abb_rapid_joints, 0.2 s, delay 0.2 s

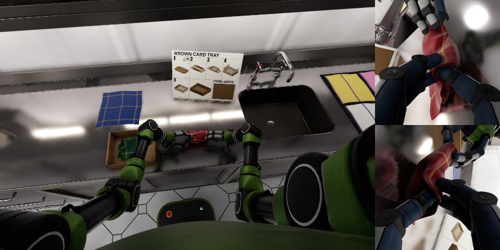R joints 23 -3 83 31 -82 -98, 474 -182 74, 32 89 -33, 9 32 94, 0, tips 0 -7 146, 12 6 148, -12 7 147. L joints -13 13 61 43 -90 -53, 483 -76 70, 10 -94 -31, -68 16 -72, 0, tips 0 8 146, 12 -4 148, -12 -3 147. Torso joints 840. Base. Camera 98 -11 928, 48 -7 -88, -15 -99 0
T_ROB_R: MoveAbsJ [22.8,-2.6,83.5,31.3,-82.4,-98.3], vmax, fine, tool0;
T_ROB_R: g_MoveTo 0.0;
T_ROB_R: Set_thumb [0.0,-6.9,146.1];
T_ROB_R: Set_index [11.5,6.1,148.5];
T_ROB_R: Set_middle [-11.5,6.9,147.5];
T_ROB_L: MoveAbsJ [-12.9,12.8,60.9,43.0,-90.2,-52.8], vmax, fine, tool0;
T_ROB_L: g_MoveTo 0.0;
T_ROB_L: Set_thumb [0.0,7.6,145.8];
T_ROB_L: Set_index [11.5,-3.5,147.7];
T_ROB_L: Set_middle [-11.5,-3.5,146.9];
Set_torso [840.1];
Set_base [0.0,0.0,0.0];

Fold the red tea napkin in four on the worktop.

T_ROB_R: MoveAbsJ [22.4,-7.7,88.3,27.6,-76.6,-103.5], vmax, fine, tool0;
T_ROB_R: Set_thumb [0.0,3.3,141.8];
T_ROB_R: Set_index [11.5,-4.0,144.2];
T_ROB_R: Set_middle [-11.5,-2.3,143.1];
T_ROB_L: MoveAbsJ [-16.4,6.9,70.5,32.9,-84.0,-59.8], vmax, fine, tool0;
T_ROB_L: g_MoveTo 0.5;
T_ROB_L: Set_thumb [0.0,-2.1,141.9];
T_ROB_L: Set_index [11.5,6.2,143.4];
T_ROB_L: Set_middle [-11.5,3.7,144.0];
Set_base [0.0,-0.1,0.0];
